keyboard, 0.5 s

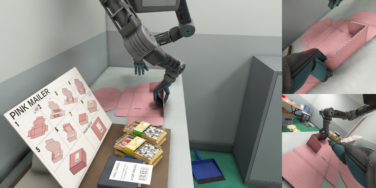R 3 478 1383, 1 96 -27, 5 -27 -96, 30, tips 55 104 74, 27 143 97, 4 154 102, -18 145 97. L 132 532 1110, 23 97 -5, 95 -24 -19, 0, tips 17 -41 121, 21 -55 123, 4 -56 122, -13 -59 122. Base. Camera 1358, 1 40 92, 100 -1 0

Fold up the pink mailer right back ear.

R> a34 r8 s3 k7 e3 x1 L> d1 q1 thumb 0 1 1 index 0 4 -1 middle 0 2 -1 ring 0 4 0
